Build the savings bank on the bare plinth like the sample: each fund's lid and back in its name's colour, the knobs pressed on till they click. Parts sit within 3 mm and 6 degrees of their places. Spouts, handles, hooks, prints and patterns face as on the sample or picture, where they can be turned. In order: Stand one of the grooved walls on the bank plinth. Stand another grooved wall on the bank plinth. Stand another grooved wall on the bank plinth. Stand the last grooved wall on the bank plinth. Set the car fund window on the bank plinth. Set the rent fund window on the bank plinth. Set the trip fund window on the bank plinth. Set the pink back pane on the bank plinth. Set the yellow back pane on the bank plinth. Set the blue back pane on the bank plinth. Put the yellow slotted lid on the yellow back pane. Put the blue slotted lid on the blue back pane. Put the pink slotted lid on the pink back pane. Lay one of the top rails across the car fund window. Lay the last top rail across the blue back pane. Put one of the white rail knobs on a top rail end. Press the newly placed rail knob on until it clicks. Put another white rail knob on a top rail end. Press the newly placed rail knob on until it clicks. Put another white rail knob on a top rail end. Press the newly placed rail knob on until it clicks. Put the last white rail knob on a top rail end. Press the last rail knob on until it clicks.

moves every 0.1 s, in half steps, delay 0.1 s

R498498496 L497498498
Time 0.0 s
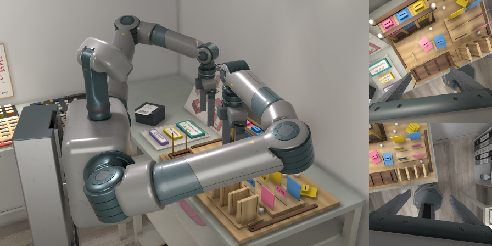C527 R536682545500600500517500401128e558629464 L521701650500600500517500401128e443619681

B500503502
B500510505
R497498500 L498498499 B501520511
B501531517
B501541522
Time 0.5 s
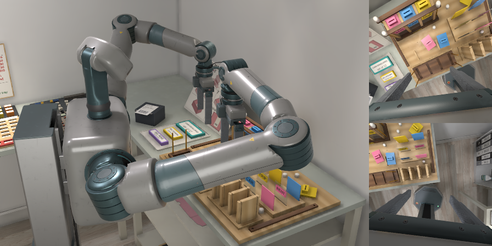C527 R535682551500600500519500402128e558629470 L518700656500600500519500402128e440619685

B500549526
B500555530
B500560533
B500564535
B500565536
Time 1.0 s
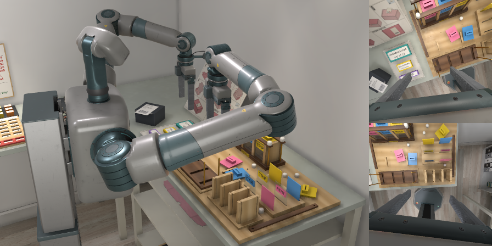C527 R526682590500600500529500404128e558629508 L498701692500600500529500404128e420619711

B500565536
B500563535
B500559533
B500553530
B501547526
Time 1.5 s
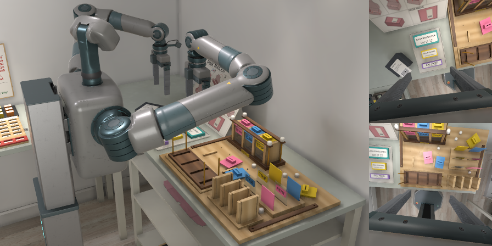C527 R510682634500600499541499409128e552629556 L470701732500600499541499409128e390619741

B501539521
L501496496 B501529516
B500518510
B500508505
hold
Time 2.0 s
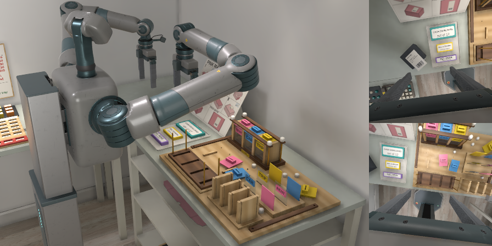C527 R500682655500600499546499411128e546629583 L454701750500600499546499411128e372618755

hold
hold
hold
hold
hold
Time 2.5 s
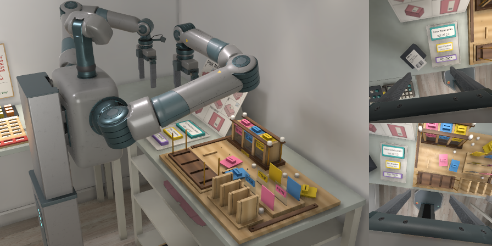C527 R500682654500600500546500411128e546629584 L455701749500600500546500411128e371619755

hold
hold
hold
hold
hold
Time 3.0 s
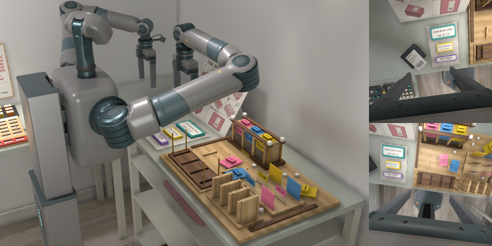C527 R500682654500600500546500411128e546629584 L455701749500600500546500411128e371619756

R502496491500504500472
R506494485500510500500
R514494471500520500500
R521498461500528500500
R528506449500538500500
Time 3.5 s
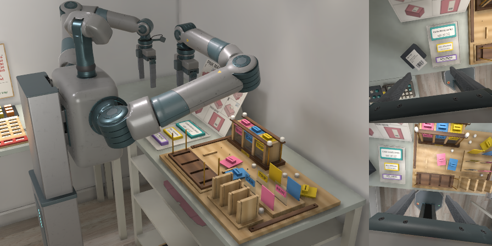C527 R502682652500600500540500408100e546628582 L455701749500600500546500411128e371619756

R533516442500544500500
R535528439500546500500
R536538437500548500500
R535548436500548500500
R534554438500548500500e516526425
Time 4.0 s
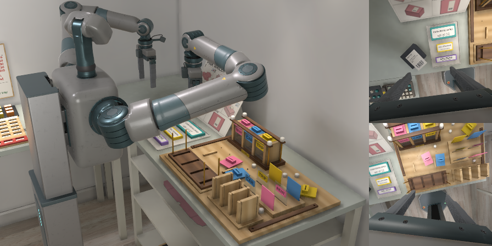C527 R510688639500600500505500400100e551631565 L455701749500600500546500411128e371619756

R534562438500548500500
R535566439500546500500
R536570437500546500500
R536572437500546500500
R535574436500548500500
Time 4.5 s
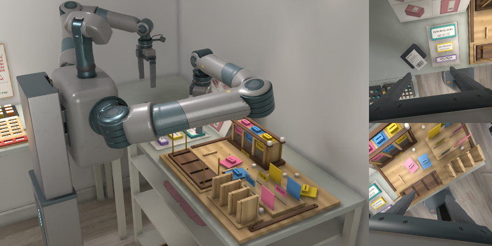C527 R517701627500600500474500404100e553637552 L454701749500600500546500411128e371619756

R534574438500548500500
R535574439500548500500
R535572439500548500500e495544429
R536568437498548499500e492536430
R534566438498546499500
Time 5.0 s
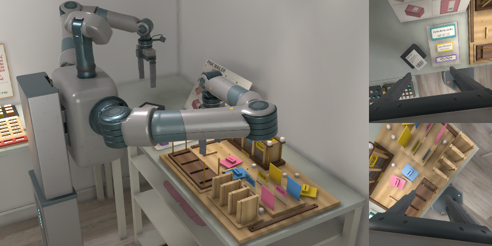C527 R524717615499600500441500419100e553648536 L455701749500600500546500411128e371619756

R534560438500546500500
R535552439500546500500
R533542442501544498500
R530530450501540498500
R521520461500530500500
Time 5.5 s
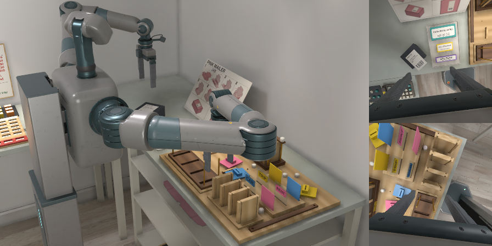C527 R532729602500600500418500443100e550655520 L455701749500600500546500411128e371619756

R515510473500520500500
R506504485498510499500
hold
hold
R500498497500500500500
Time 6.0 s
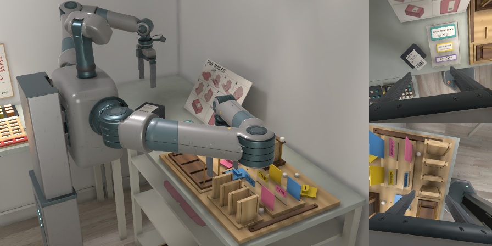C527 R534731598500600500412500453100e548657514 L455701749500600500546500411128e371619756

hold
hold
R498506499
R500516500
R500532500
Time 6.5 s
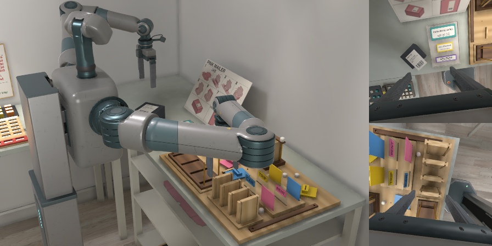C527 R534731598500600500412500453100e548657514 L455701749500600500546500411128e371619756

R501542498
R500550497
R500552497e502522501
R498544499
R498532499
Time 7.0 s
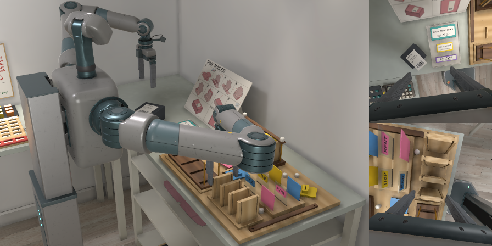C527 R535741598500600500412500453100e548662514 L455701749500600500546500411128e371619756

hold
hold
hold
R498498499500502500460
R498498499500502500460
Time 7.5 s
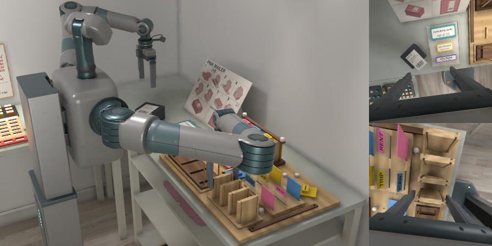C527 R535744598500600500412500453100e548664515 L455701749500600500546500411128e371619756

R498498499500500500460
R498500499501500498490
R498498499501500498490
R498488499500500500490
R500474497
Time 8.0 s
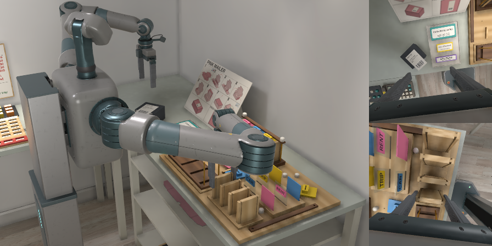C527 R535744598500600500411500454083e548664515 L455701749500600500546500411128e371619756

R500450497
R500430497
R497406500
R495386506
R485380524e507432525
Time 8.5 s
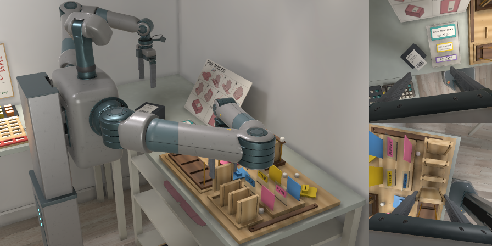C527 R535731598500600500411500454083e548659514 L455701749500600500546500411128e371619756

R474384545500500500500e512426554
R459400572
R451416590
R443432604
R439444609
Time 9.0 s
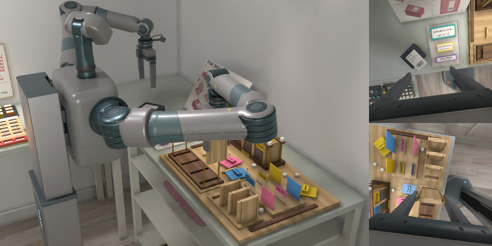C527 R528709611500600500411500454083e551644526 L455701749500600500546500411128e371619756

R436456614e508458640
R434464616e500462642
R433472617e493466641
R435480618e485476641
R435488618e478484641
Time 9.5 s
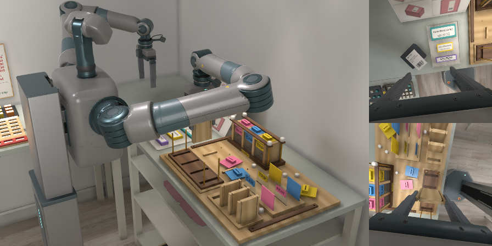C527 R515701636500600499411500454083e552635557 L455701749500600500546500411128e371619756

R435494618e472488636
R435502618e466496634
R436510617e461502630
R439524609e461514620
R447536595e463524604
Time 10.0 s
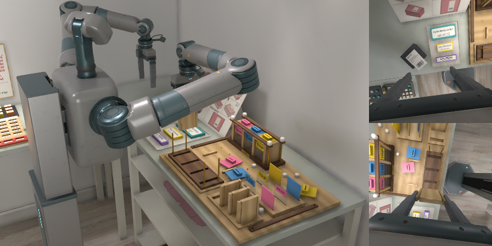C527 R501701662500600499411500454083e546632586 L454701749500600500546500411128e371619756

R462552564e475534574
R479566535e490544544
R492588511e502558524
R497608500e508568513
R498616496
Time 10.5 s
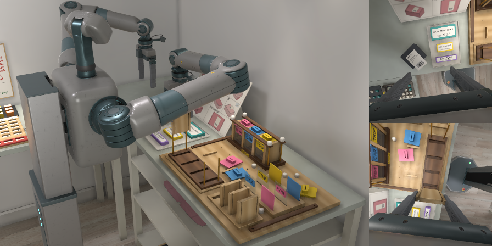C527 R495715673500600500411500454083e541639602 L455701749500600500546500411128e371618756

R500608497
R498582499
R498556499
R498528496
hold
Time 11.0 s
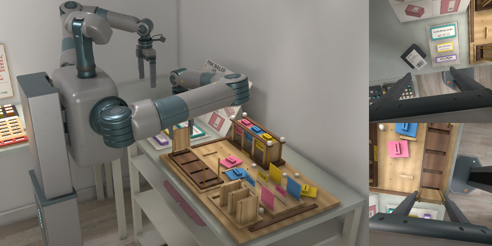C527 R495734673500600500411500454083e542652604 L455701749500600500546500411128e371619756

hold
R500498497
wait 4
R498496496
R499496494
hold
hold
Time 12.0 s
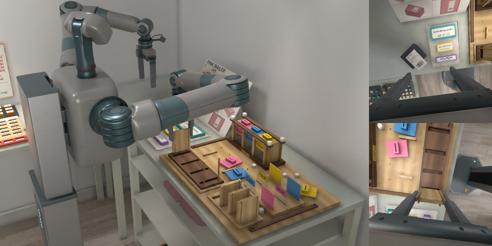C527 R495735673500600500411500454083e542653604 L455701749500600500546500411128e371619756

hold
R498506499
R498514499
R500522500
R501522498
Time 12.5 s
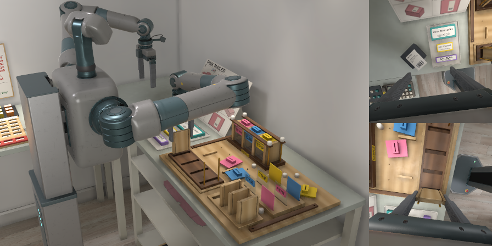C527 R495737673500600500411500454083e542653604 L455701749500600500546500411128e371619756

R501520498
R500518497
R500516497
R500514497
R500508497
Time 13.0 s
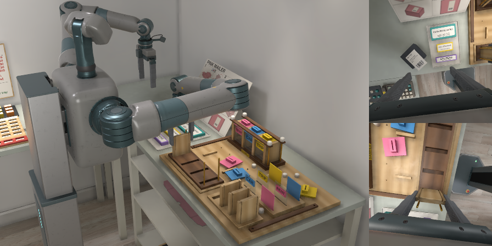C527 R495741673500600500411500454083e542657604 L455701749500600500546500411128e371619756

hold
hold
hold
R500498497502500501515
hold
hold
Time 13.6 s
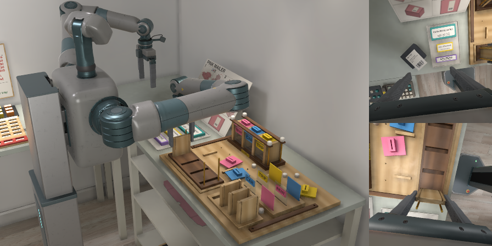C527 R495742673500600500411500454098e543658604 L454701749500600500546500411128e371619756

hold
R497492498
R497480498
R498458499
R500434497500500500503
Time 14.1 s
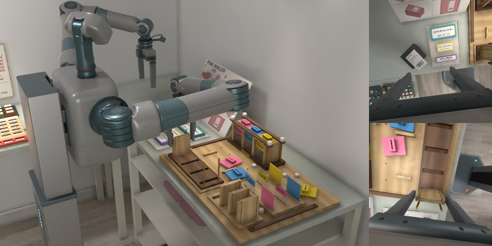C527 R495740673499600501411500454098e543657604 L455701749500600500546500411128e371619756

R503424492
R507430483
R519446461
R534462431
R550474402e537480406
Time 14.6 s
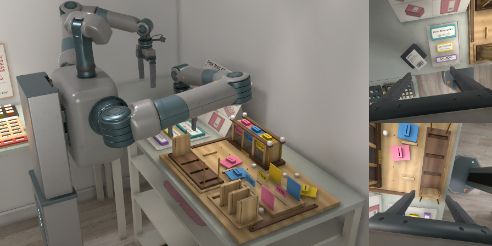C527 R497727670500600500411500454101e544649600 L454701749500600500546500411128e371619756

R560484382e541486384
R564492373e539492370
R563500370e535500359
R565504372
R565506372
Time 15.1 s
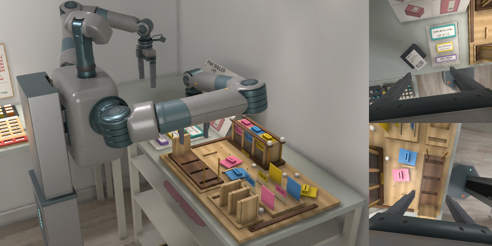C527 R510725645499600501411500454101e552646575 L455701749500600500546500411128e371619756

R565506372
R565508369498500499500
R565510369e490510351
R565512372e482508350
R565512372
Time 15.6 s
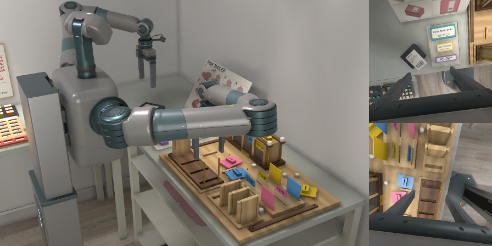C527 R524727618500600501411500454101e554649542 L455701749500600500546500411128e371619756

R565514372
R561514376
R558514384
R548512404
R535508432e468508432
